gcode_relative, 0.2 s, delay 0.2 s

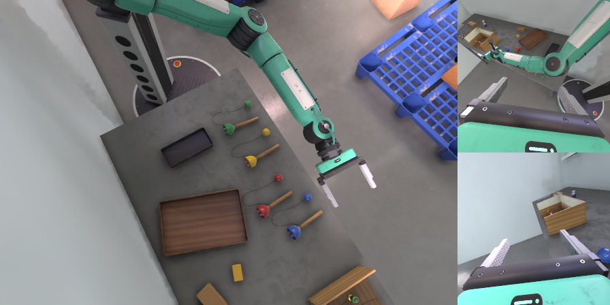R 815 -506 188, 67 -72 -18, -74 -65 -19, 110. L 503 -11 455, -9 -73 -68, -89 36 -27, 110. Camera 499 -731 1031, -7 28 -96, 96 26 0

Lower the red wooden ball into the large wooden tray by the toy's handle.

T1 G91 G1 X-1.0 Y-1.3 Z-1.0 A2.1 B0.9 C-4.9 S110.0
